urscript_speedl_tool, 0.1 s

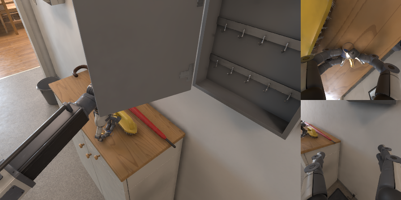R 150 558 175, 23 15 96, 95 -24 -20, 126, tips 0 -75 146, 12 74 147, -12 74 147. L -206 723 614, 0 100 -1, -37 -1 -93, 37, tips 0 27 130, 12 -26 132, -12 -27 132. Camera 725, 0 64 77, 100 0 0

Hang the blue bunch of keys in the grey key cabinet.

speedl(in_tool([0.000, 0.000, 0.000, 0.00, 0.00, 0.00]), a=5) # right
rq_move(0) # right
set_thumb([0.000, 0.000, 0.000]) # right
set_index([0.000, 0.000, 0.000]) # right
set_middle([0.000, 0.000, 0.000]) # right
speedl(in_tool([0.001, -0.002, -0.013, 0.00, 0.00, 0.00]), a=5) # left
rq_move(211) # left
set_thumb([0.000, 0.000, 0.000]) # left
set_index([0.000, 0.000, 0.000]) # left
set_middle([0.000, 0.000, 0.000]) # left
